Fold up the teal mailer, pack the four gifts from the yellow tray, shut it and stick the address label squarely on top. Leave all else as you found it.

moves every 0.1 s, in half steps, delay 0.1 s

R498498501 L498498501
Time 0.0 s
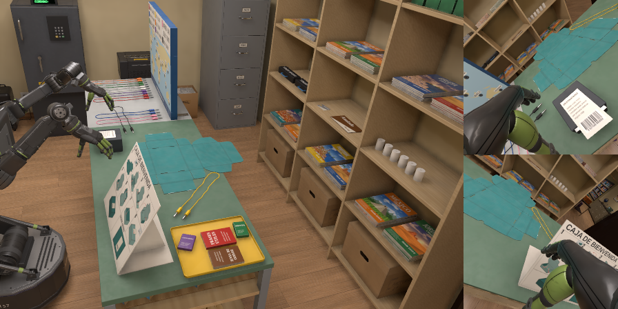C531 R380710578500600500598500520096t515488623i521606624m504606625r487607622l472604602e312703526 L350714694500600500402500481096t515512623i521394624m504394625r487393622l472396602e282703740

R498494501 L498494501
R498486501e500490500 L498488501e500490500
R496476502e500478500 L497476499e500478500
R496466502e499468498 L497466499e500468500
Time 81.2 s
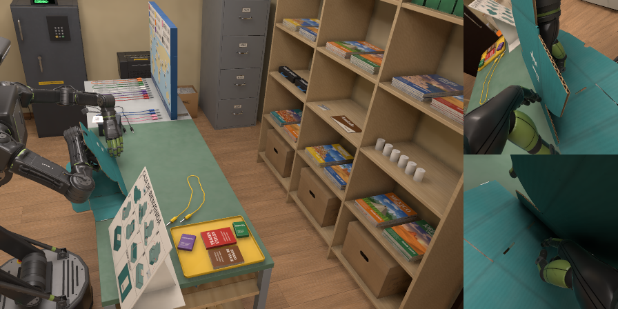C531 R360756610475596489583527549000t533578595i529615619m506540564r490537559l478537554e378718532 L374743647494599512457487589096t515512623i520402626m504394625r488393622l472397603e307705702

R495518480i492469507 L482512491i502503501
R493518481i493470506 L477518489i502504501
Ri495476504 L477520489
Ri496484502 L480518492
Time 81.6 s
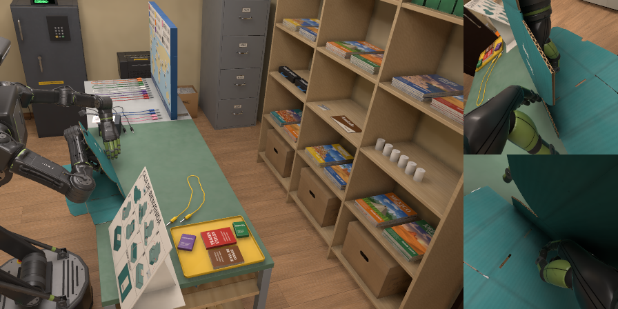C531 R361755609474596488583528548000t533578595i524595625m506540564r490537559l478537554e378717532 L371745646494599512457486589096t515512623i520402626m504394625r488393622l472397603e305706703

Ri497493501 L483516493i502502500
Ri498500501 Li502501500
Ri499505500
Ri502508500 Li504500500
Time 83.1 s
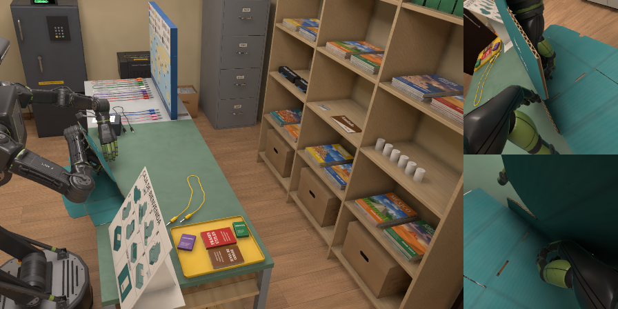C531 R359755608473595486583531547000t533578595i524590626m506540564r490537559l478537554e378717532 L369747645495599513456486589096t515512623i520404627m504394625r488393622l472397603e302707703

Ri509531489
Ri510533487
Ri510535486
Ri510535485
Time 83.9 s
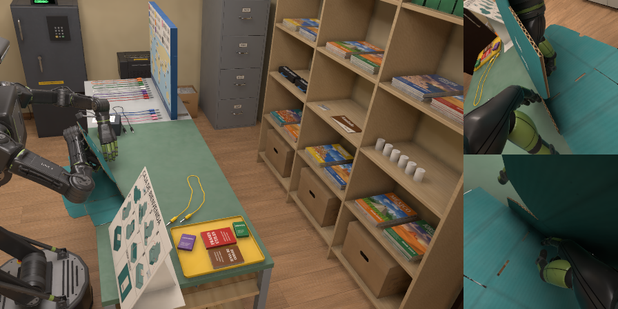C531 R359756608473595486583530547000t533578595i535625613m506540564r490537559l478537554e378718532 L369747645495599513456486589096t515512623i521403626m504394625r488393622l472397603e302708703

R500510496i501502498 Li504501501
Ri500499501
Ri499497503 Li504499500
Ri498494505 Li504497499
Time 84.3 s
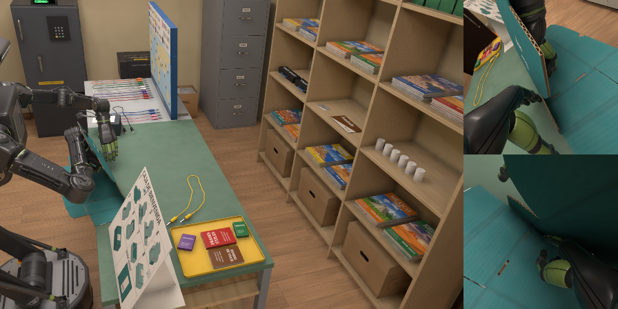C531 R359756608472595486583531547000t533578595i537631608m506540564r490537559l478537554e378718532 L369747645495599513456486589096t515512623i522404627m504394625r488393622l472397603e302707703

Ri497493505 Li504496498
Ri496492506 Li503495498
Ri496490507
Ri495489507
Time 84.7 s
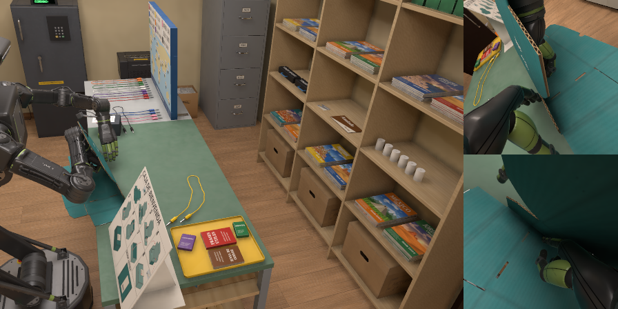C531 R360756608473595486583531547000t533578595i536627612m506540564r490537559l478537554e378718532 L369748645495599513456486589096t515512623i522402626m504394625r488393622l472397603e302707703

Ri494487507 Li503498500
Ri494486507
Ri494487505 Li502501500
Ri493487505 Li501502501
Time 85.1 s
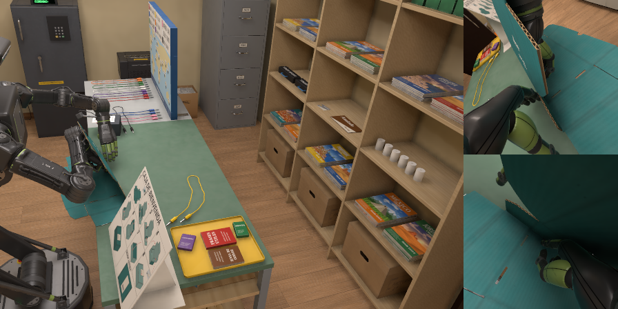C531 R360756609473595487583530547000t533578595i533620617m506540564r490537559l478537554e378718532 L368748645494599513457486589096t515512623i523400625m504394625r488393622l472397603e302708703

Ri493487504
Ri493485505 Li500503501
Ri492481506 Li500504501
Ri492479507
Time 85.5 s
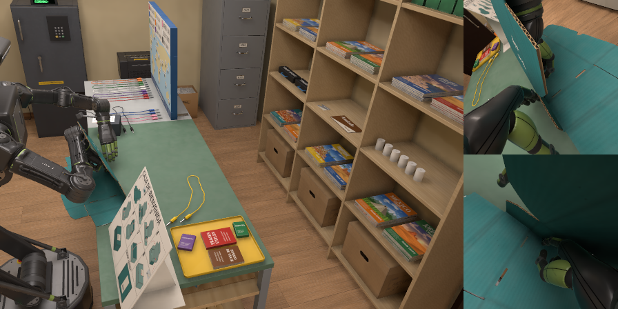C531 R360756609474596487583529548000t533578595i532620616m506540564r490537559l478537554e378718532 L369748645494599513457486589096t515512623i522401626m504394625r488393622l472397603e302708703

Ri493478507 Li500502500
Ri494477507
Ri495481506 Li500501500
Ri495483506 Li500501501
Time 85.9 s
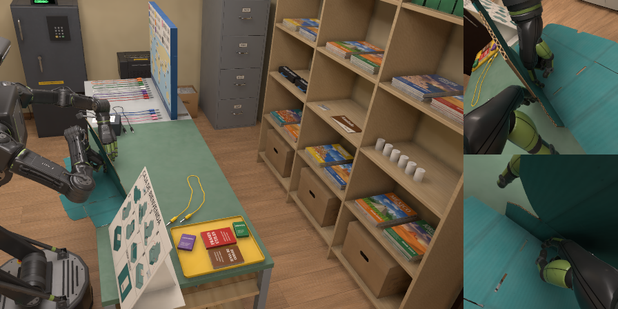C531 R360755609474596487583529548000t533578595i528613618m506540564r490537559l478537554e378718532 L368748645494599513457486589096t515512623i521404626m504394625r488393622l472397603e302708703

Ri496484506 Li500502501
Li500501500
Ri496484505 Li500498499
Li500496499
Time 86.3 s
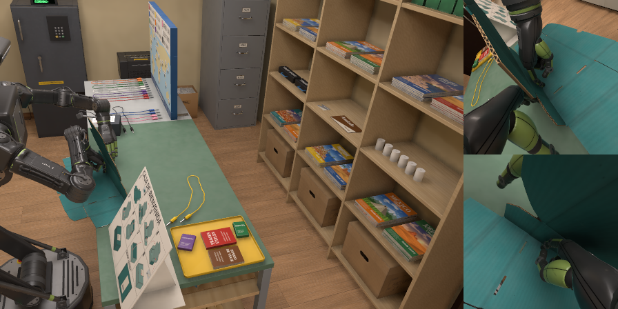C531 R360755609474596487583529548000t533578595i528611620m506540564r490537559l478537554e378718532 L368748645494599513457486589096t515512623i521406627m504394625r488393622l472397603e303708703

Ri496483505 Li500495499
Ri497483505
hold
Ri497483505 Li500498499
hold
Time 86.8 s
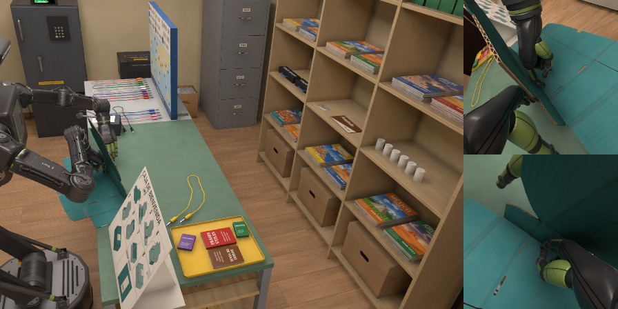C531 R361755609474596487583529548000t533578595i528611621m506540564r490537559l478537554e378718532 L368748645494599513457486589096t515512623i521402626m504394625r488393622l472397603e303708703

Ri497483505
Ri497482505 Li501500500
hold
Li501502501
hold
Li500503501
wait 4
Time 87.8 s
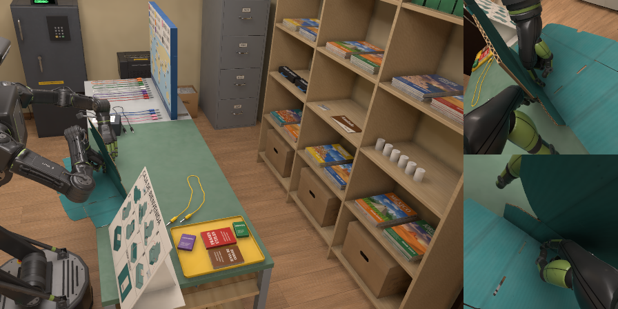C531 R361755609474596488583528547000t533578595i529610621m506540564r490537559l478537554e378718532 L369748645494599513457486589096t515512623i521403627m504394625r488393622l472397603e303708703

Ri497482505 Li500499500
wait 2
L503496505500494500500i501499499
L508494516500484500500
L511492526500478500500
L511490530500478500500i500499500
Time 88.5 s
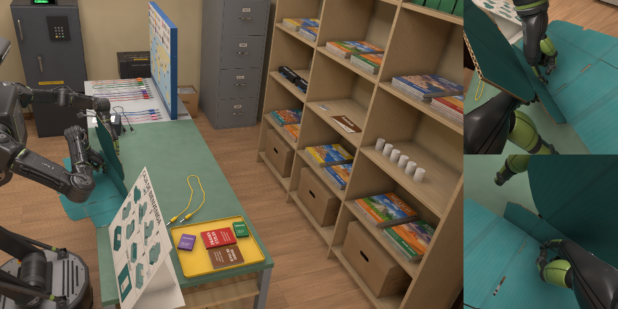C531 R361755609474596488583528547000t533578595i529610622m506540564r490537559l478537554e378718532 L370748648493599512451486586096t515512623i521403626m504394625r488393622l472397603e302707703

L511492535500482500500i500496500
L509496540502486499500i500493499
L503498546502488499500i500494498
L494496550500488500500
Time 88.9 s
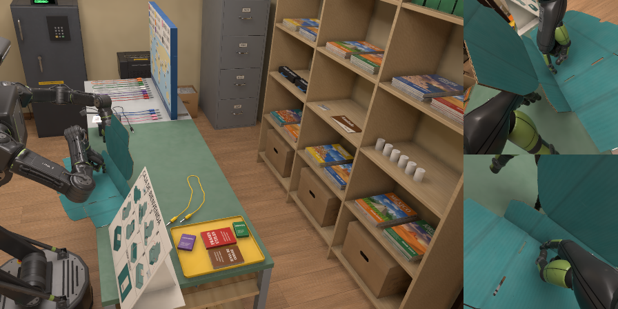C531 R361755609474596488583528547000t533578595i529610622m506540564r490537559l478537554e378717532 L372747656491599511440486579096t515512623i521397625m504394625r488393622l472397603e298706705

L485496550500488500500
Ri497482504 L480494550500486500500
L476492550502486499500
L474492551502486499500e451476518
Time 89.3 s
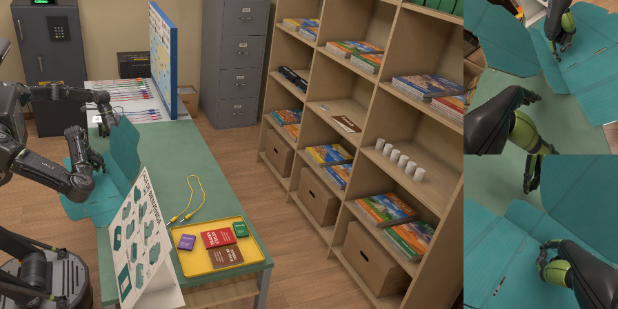C531 R361755609474596488583528547000t533578595i529610621m506540564r490537559l478537554e378718532 L368746668490599510432486572096t515512623i521399626m504394625r488393622l472397603e290703709

L478494538500488500500e466478512
hold
L497498499
hold
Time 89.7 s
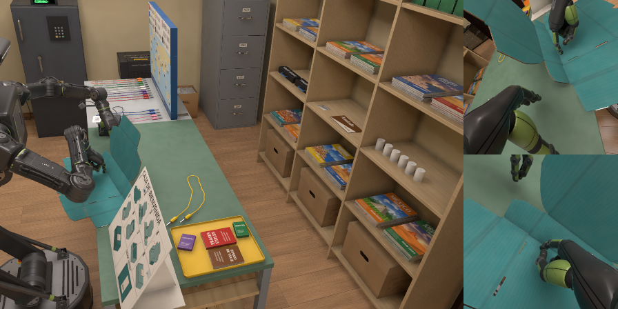C531 R361755609474596488583528547000t533578595i529610621m506540564r490537559l478537554e378718532 L365745674490599509428486568096t515512623i521399626m504394625r488393622l472397603e283699711

hold
hold
hold
L500498496
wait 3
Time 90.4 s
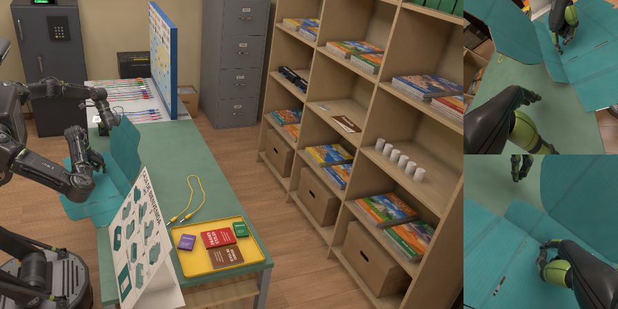C531 R361755609474596488583528547000t533578595i529610621m506540564r490537559l478537554e378718532 L365745674490599510428486568096t515512623i521399626m504394625r488393622l472397603e283699711

Ri496483504
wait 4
R498520483494486505500
R504520480496470500500
R510520479497464499500
R511518481499464498500i498484504
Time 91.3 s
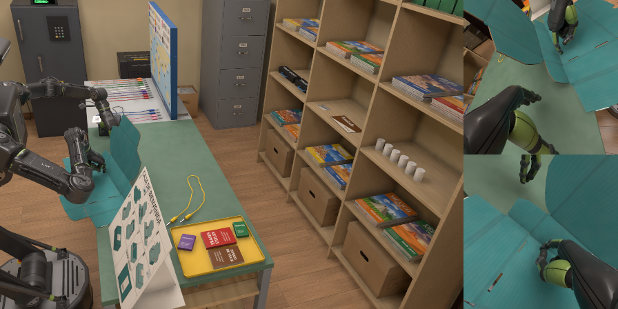C531 R362756608480597486577524559000t533578595i527607622m506540564r490537559l478537554e379717529 L365745674490599510428486568096t515512623i521399626m504394625r488393622l472397603e283699711

R512516483502468495500
R512516487504474494500 L500498500
R513516496504486494500 L508498503500502500500
R515516504504500494500i499490502 L517498507500506500500
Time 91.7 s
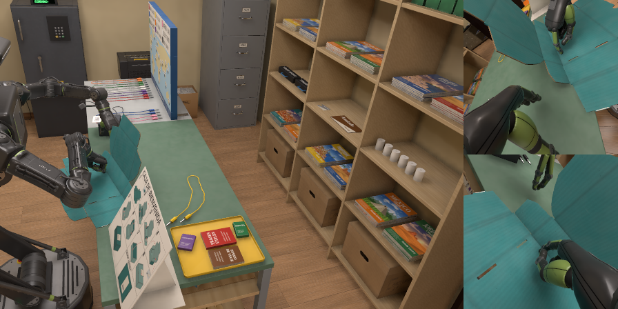C531 R366757607490599489564515575000t533578595i527599624m506540564r490537559l478537554e379715522 L365745674490599510428486568096t515512623i521399626m504394625r488393622l472397603e283699711

R518518509504508496500i499494501 L529498513500508500500
R521518514503512496500i499501500 L535498516500508500500
R521518516501514497500i500508500 L538498517500508500500
R524518517499516498500i500514499 L538500517503510501500
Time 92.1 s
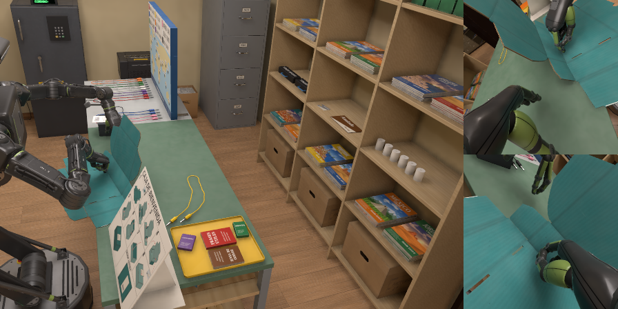C531 R369757612495600496568507573000t533577595i526585626m506540564r490537559l478537554e378717522 L371745677490599510432486572096t515512623i521399626m504394625r488393622l472397603e289701710

R523518520500516496500i501517498e499506525 L537500515502510499500
R524520521500516496500i501519497 L534500514500510500500
R522520522500516496500i501519497 L534500514500508500500
R521518521500514496500i501515496 L531500513500508500500
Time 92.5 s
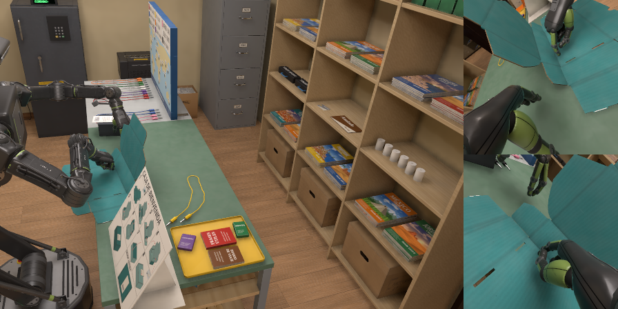C531 R374758617499600500576501565000t533578595i527598625m506540564r490537559l478537554e378718526 L379745681491599511438486577096t515512623i521399626m504394625r488393622l472397603e296702707

R514514511499510498500i501511496 L520498508
Ri501508497
R500506496i501508497 L496496497502500499500
Ri501505498
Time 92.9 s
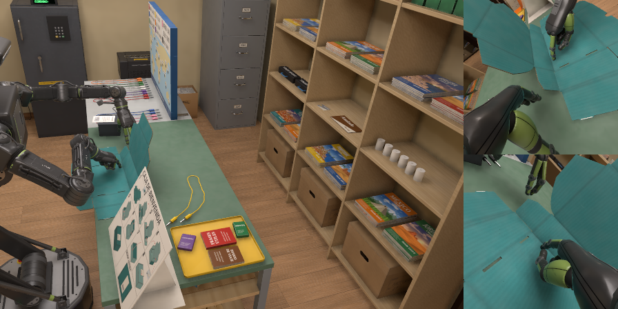C531 R376760620501600501580499561000t533578595i528613620m506540564r490537559l478537554e377719530 L383745683491599511440486579096t515512623i521399626m504394625r488393622l472397603e301702706

Ri501504498
Ri501502499
Ri501500500
Ri501498501
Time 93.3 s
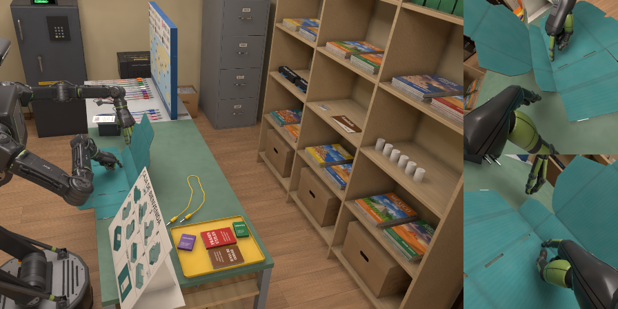C531 R376761620500600500580499560000t533578595i529618618m506540564r490537559l478537554e377720530 L382745683491599511440486579096t515512623i521399626m504394625r488393622l472397603e301702706

Ri501497501 L499498498
Ri501496502
Ri500495502
Ri500495502
Ri500494502
Ri500493503
Ri499492503
Ri499491503
Ri499490503
Ri499491503
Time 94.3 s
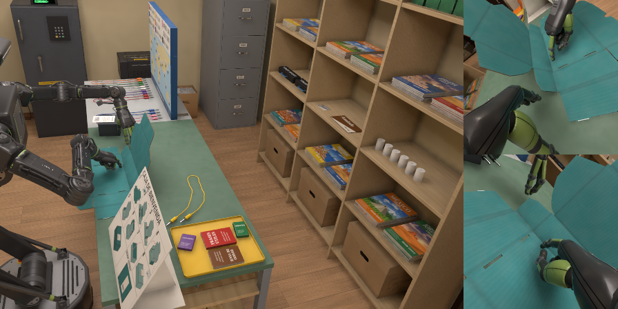C531 R377760620501600501580499560000t533578595i530613620m506540564r490537559l478537554e377719530 L382745683491599511440486579096t515512623i521399626m504394625r488393622l472397603e300702706

hold
Ri499492503
Ri499491503
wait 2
Ri499491503
hold
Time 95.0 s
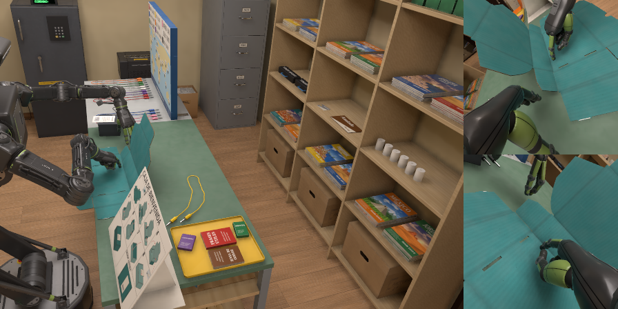C531 R377760620501600501580499560000t533578595i529610621m506540564r490537559l478537554e377719530 L382745683491599511440486579096t515512623i521399626m504394625r488393622l472397603e300702706

Ri498491503
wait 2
Ri499491503
hold
Ri499492503
hold
R495502494 L504498500497500504500
R493498495498500501500 L517502503487500515500
R490492498499500498500 L528506506479500524500
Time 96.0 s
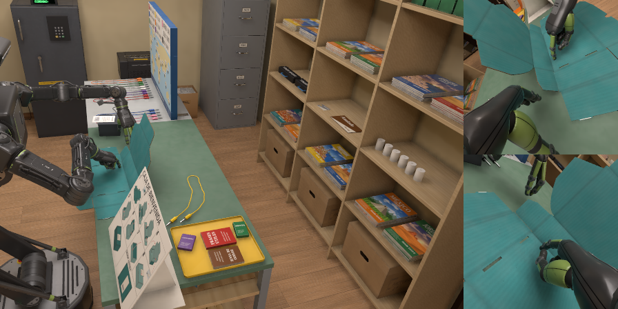C531 R376760620501600501580499560000t533578595i529609622m506540564r490537559l478537554e377719530 L383745683490599510440486579096t515512623i521399626m504394625r488393622l472397603e301702706

R488488499501502497500 L530508505475500526500
R481490498504504494500i500496501 L525506496477500525500
R462498496509506487500i501505498 L521506480480500523500
R447506493513508482500i501508498 L518504464482500522500
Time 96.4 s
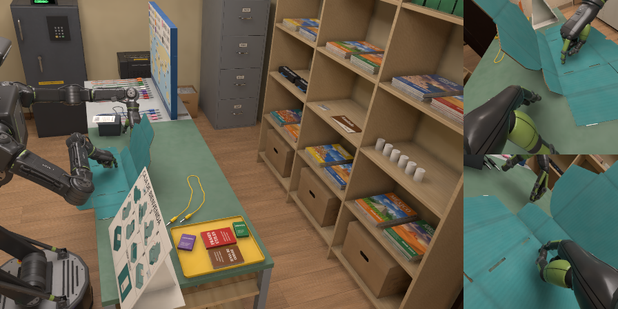C531 R373758620505600503581494559000t533578595i528601624m506540564r490537559l478537554e377720532 L389747683470595491443490581096t515512623i521399626m504394625r488393622l472397603e316702698

R443512493514508479500i501508498e477532512 L514504448485498519500
R452518493512506483500i500504499 L514502439490498512500
R468520494507504487500 L515502437495500507500
R482520496505502493500 L514502439496502506500
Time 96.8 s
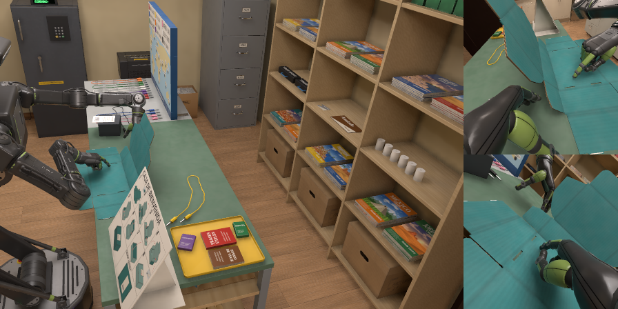C531 R363762620518598512582478553000t533578595i529610622m506540564r490537559l478537554e372727533 L392748671459589481443491582096t515512623i521399626m504394625r488393622l472397603e327702689

R491518496504500496500 L509502442497504504500
R495516494 L502502445497504499500
R496514496499500498500i500498500 L492500453498506496500
R499512498 L484494463501510493500e488506513
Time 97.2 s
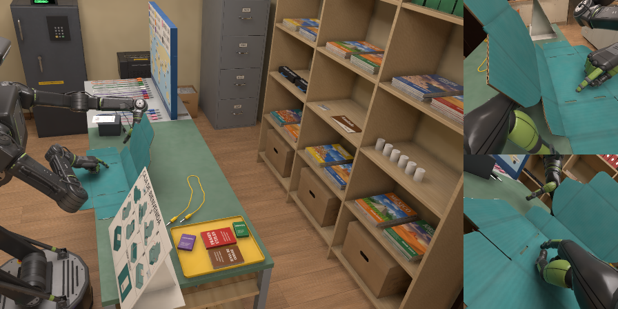C531 R361765619522596515581473552000t533578595i529614620m506540564r490537559l478537554e369730533 L394749659457588481446492584096t515512623i521399626m504394625r488393622l472397603e330704684

R499510498i500495502 L477482476505516488500i500495498
Ri501495502 L471476481510518484500i501494498
L467476483510518479500i501493498
Ri502493502 L463480485509516478500i501493498
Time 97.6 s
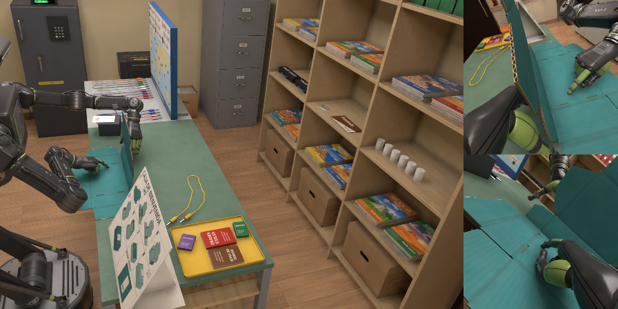C531 R361765619524596515581472551000t533578595i528614619m506540564r490537559l478537554e369731533 L389746655464593490455492589096t515512623i520397625m504394625r488393622l472397603e325705689

R499506498496500504500 L461490484508512480500i501495498
R499504498495500507500 L461498484506508486500i502497499
R497502499494498510500i501491504 L461504484505504488500
R497500499492498511500i501490504 L466508486504502489500
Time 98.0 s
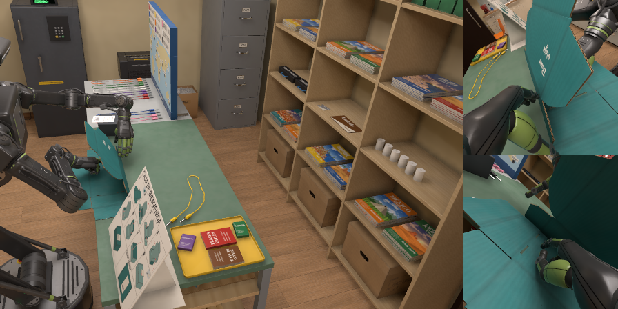C531 R361765619522596515582474551000t533578595i529613619m506540564r490537559l478537554e369730532 L382745652477597498461492592096t515512623i519393624m504394625r488393622l472397603e316707696

R497498499490498512500 L469512487i503499500
R497500499490498512500 L475512490501502497500
R496502497 Li504501500
Ri501491503 L494502496i504502501
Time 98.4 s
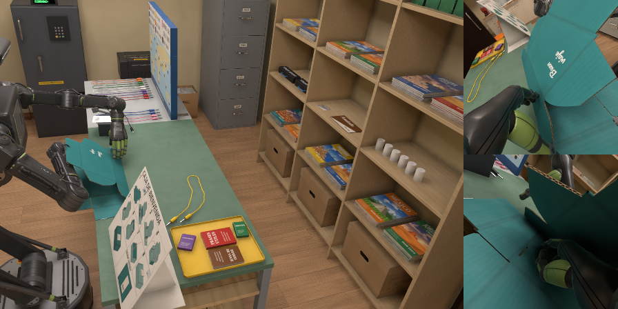C531 R361763619517598512583480552000t533578595i529611621m506540564r490537559l478537554e370730533 L377747650482598500461493592096t515512623i519391623m504394625r488393622l472397603e309709699

Li504503501
Ri500492503
R498506496493500508500 L496502497i504503501
R501502497489500514500i500492504e510488506 L491504496i504504502
R501500497485498519500 L488506495i504504502
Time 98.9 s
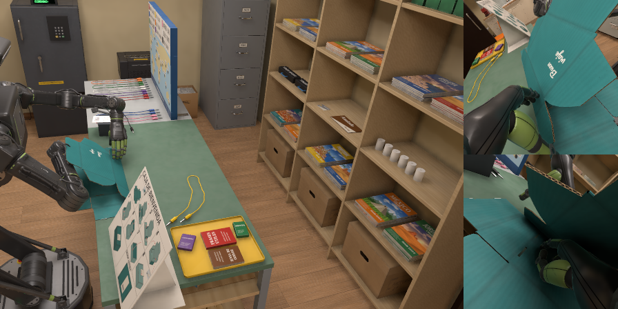C531 R361763619515598511583481552000t533578595i530610621m506540564r490537559l478537554e370729534 L376747650482598500460493592096t515512623i520392623m504394625r488393622l472397603e309709699

R501500497484498521500i499491503 L487508496i504504502
R501502497483498524500i499491503 L486510494i505505502
R501502497483500524500
R502502499480500523500i499492502 L488510495
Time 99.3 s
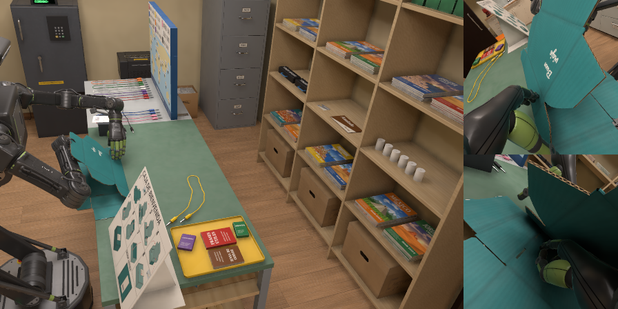C531 R361761619504600504584494554000t533578595i529610622m506540564r490537559l478537554e372727535 L375748649483598499459494591096t515512623i518393623m504394625r488393622l472397603e307709700

R504502498480498523500 L488512495i507505502
R503502496479498526500 L488514495
R501502497480500528500 L488514495i508506502
R501504497483500524500 L488514495
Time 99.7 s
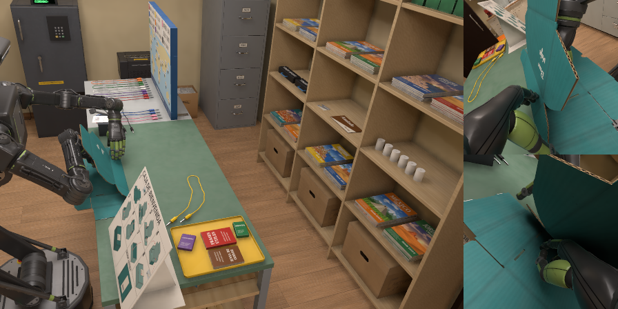C531 R361758619492600496584509554000t533578595i529610621m506540564r490537559l478537554e373725538 L375748649483599498459495591096t515512623i518393623m504394625r488393622l472397603e307710700

R500508496486498516500 L488514495i509507502
R497512495 Li509507503
Rr500501499
Rm499500500 Li510508503
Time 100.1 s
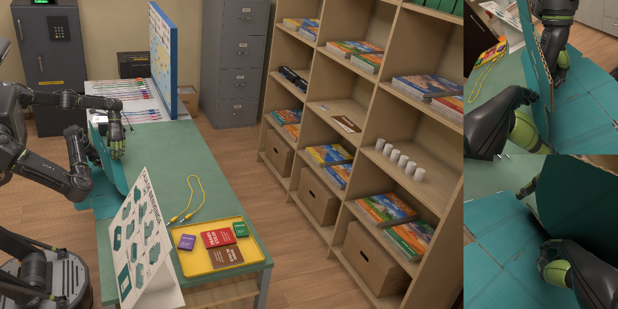C531 R362757620485599492583517553000t533578595i529610621m506540564r490537559l478537554e374724540 L375748649484599497458495591096t515512623i519393623m504394625r488393622l472397603e306710700

R496516493494500505500 L488512495
R496522491500500496500i499492503 L491508496i511508502
R493528490504500487500 L494506496
R493530490505500484500 L494502496i510509503
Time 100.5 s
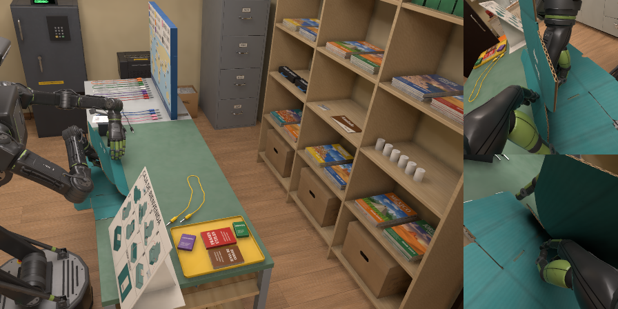C531 R362758620489599494584512554000t533578595i529609622m505540564r490538558l478537554e374724539 L375748649483599498458495591096t515512623i520393624m504394625r488393622l472397603e306710700

R493530490507500483500i499494502m501500500e494510483 L496500497
R495530489507500483500r500499500 L497498499
R496530491507500483500 L504494500502506504500i506508502
R496530493509500482500i498494502 L519488506499506507500
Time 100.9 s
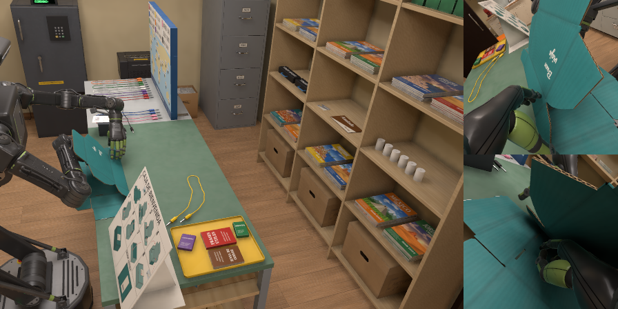C531 R361761619506600505584492554000t533578595i530609622m505540564r490538558l478537554e372727535 L376747649482598498459494591096t515512623i525395625m504394625r488393622l472397603e308709700

R496526493508500485500 L534484514499502512500
R499520494501500493500 L546488517497496517500i500502500
R500514496 L543494514495494516500i498500500
Ri498492503 L521496507496496509500i497501500
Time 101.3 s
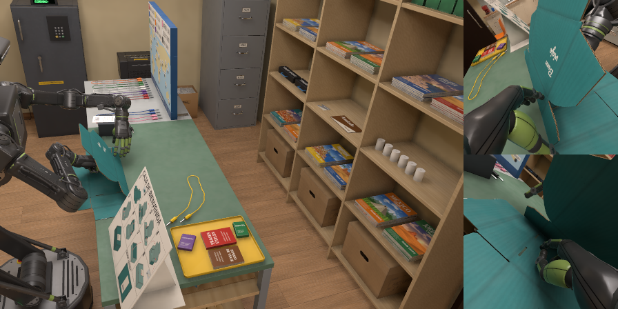C531 R361764619519597514582476553000t533578595i529611621m506540564r490537558l478537554e370729532 L382744652475597496459493591096t515512623i529402626m504394625r488393622l472397603e316707696

L505496502i497501500
Li497501500
Li497501500
hold
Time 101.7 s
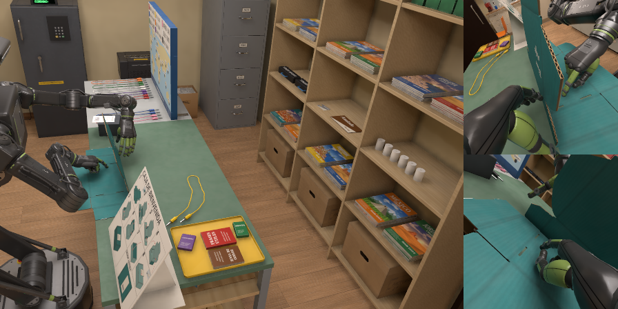C531 R361764619520597514582476553000t533578595i529611621m506540564r490537558l478537554e370730533 L385744653471595494458493591096t515512623i526402626m504394625r488393622l472397603e319707694

Ri498491503 Li497502501
Li497502501
Li497502500
hold
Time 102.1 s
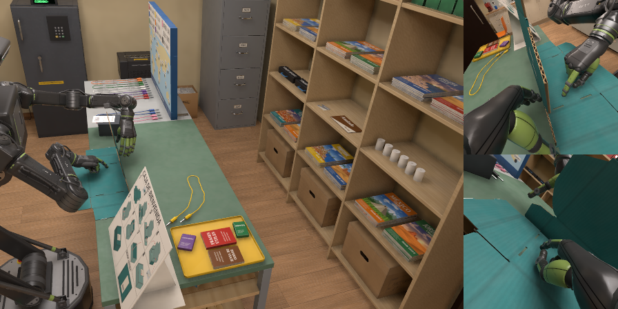C531 R361764619520597514582476553000t533578595i529611621m506540564r490537558l478537554e370730533 L385744653471595494458493591096t515512623i521403627m504394625r488393622l472397603e319706694

Ri498491503 L503502501500498504500i499500500
L517510507494490514500
L530516514488482521500
L533518526490480521500i501495499
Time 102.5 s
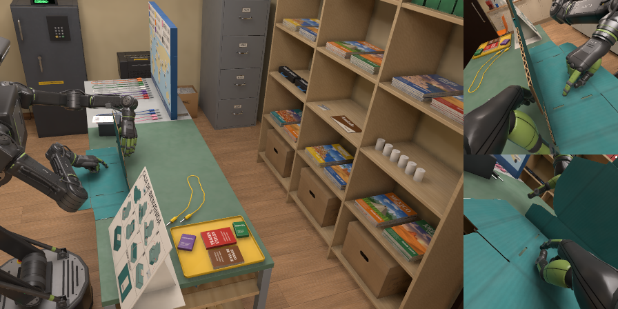C531 R361764619520597514582476553000t533578595i529610621m506540564r490537558l478537554e370730533 L386745654467594491456493589096t515512623i519403626m504394625r488393622l472397603e321706692

R501508493i498490503 L530514538495482516500i502492498
R503502487 L519508555500486509500i502492498
R505494479496500502500 L503502572503490501500
R513486464499500498500e514482466 L484496584507494492500
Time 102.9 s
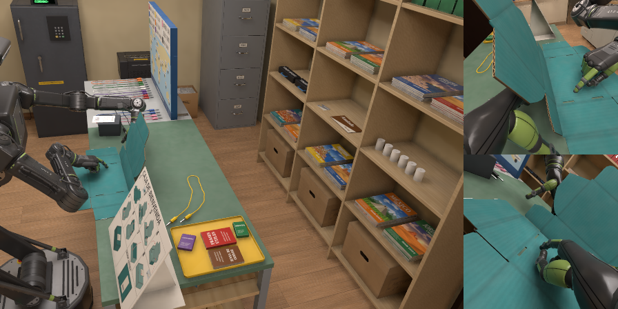C531 R361764619519597514582476553000t533578595i529610621m506540564r490537558l478537554e370729532 L392748660457588481446492584096t515512623i521397625m504394625r488393622l472397603e327705687

R522482445501496497500i498494502e517472440 L470490584512496487500e456486546
R530488427501492497500i499500500e513464404 L467486572516494483500e442488554
R535496418503492496500i501507498e505458388 L468480556518490482500
R531504428503494496500i502508497 L467474537519484484500
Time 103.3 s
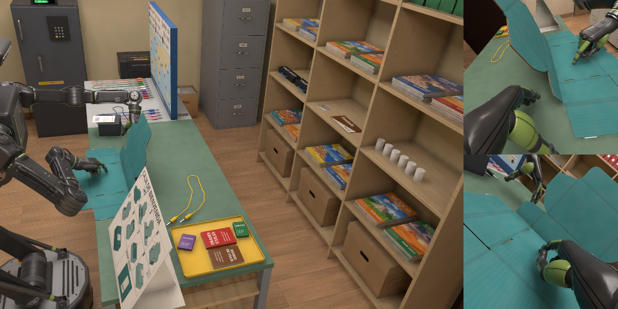C531 R366761608521597514579474555000t533578595i527601624m506540564r490537558l478537554e373724519 L388747680466593486441490580096t515512623i521394624m504394625r488393622l472397603e319702696

R522510449502496499500i502506498 L465466520520478486500
R512512470500498500500i501503499 L463458507519474488500
R505514484 L465454497518472491500
R502516490 L466454490516472492500
